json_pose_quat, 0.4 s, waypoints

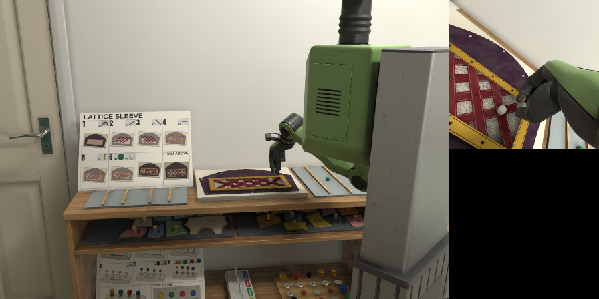R 493 -321 69, 3 -3 -100, 82 -57 4, 8, tips 15 35 125, 24 58 125, 6 59 126, -10 41 61. Base. Camera -385 804 548, 69 -67 -27, -70 -72 0
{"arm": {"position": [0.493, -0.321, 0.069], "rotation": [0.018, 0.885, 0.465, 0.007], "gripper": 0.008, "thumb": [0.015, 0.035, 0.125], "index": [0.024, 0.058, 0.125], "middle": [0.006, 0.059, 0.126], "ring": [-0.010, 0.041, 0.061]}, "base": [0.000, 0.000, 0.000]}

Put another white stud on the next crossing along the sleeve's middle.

{"arm": {"position": [0.493, -0.320, 0.069], "rotation": [0.018, 0.887, 0.462, 0.006], "gripper": 0.000, "thumb": [0.016, 0.041, 0.123], "index": [0.024, 0.056, 0.125], "middle": [0.006, 0.055, 0.124]}, "base": [0.000, 0.000, 0.133]}
